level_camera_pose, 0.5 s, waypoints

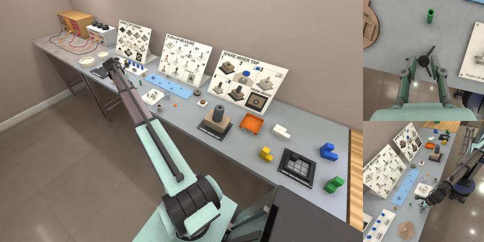R -379 675 936, 16 90 40, 93 0 -36, 30. Camera 742, 0 75 66, 100 0 0
R405669484516590540593500464030

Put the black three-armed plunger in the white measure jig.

R405669484516590540593500464000
